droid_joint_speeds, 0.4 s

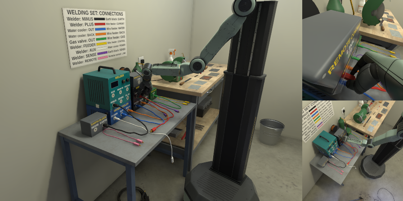R joints 62 28 60 -26 -77 120, 307 -612 927, 35 -32 -88, -93 -19 -30, 9, tips 22 36 149, 21 75 150, 8 54 76, -13 52 67. Torso joints 837. Base. Camera 1358 482 1480, -68 -63 -37, -68 73 0

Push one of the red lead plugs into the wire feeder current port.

[0.00, 0.00, 0.00, 0.00, 0.00, 0.00, 0.83, -0.002, -0.025, 0.000, -0.003, 0.024, -0.002, 0.000, -0.001, 0.007, 0.000, -0.006, 0.017, 0.000, 0.000, 0.000, 0.000]
